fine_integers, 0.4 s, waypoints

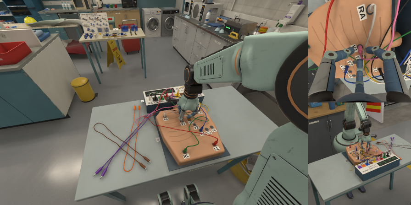R 380 -42 105, 0 0 -100, 68 -73 0, 32, tips 0 -23 147, 22 13 147, -20 12 147. Base. Head -13 46. Camera 56 192 587, 68 -16 -72, -22 -97 0
38043,-4171,10542,-29235,-11441,23,3234,0,-2334,14703,2228,1292,14711,-2023,1180,14663,0,0,0,-2245,7988

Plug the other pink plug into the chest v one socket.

38083,-4021,11952,-27634,-14915,10,3069,0,-2426,14623,2028,1192,14711,-2027,1225,14630,-8,2,0,-2234,7992
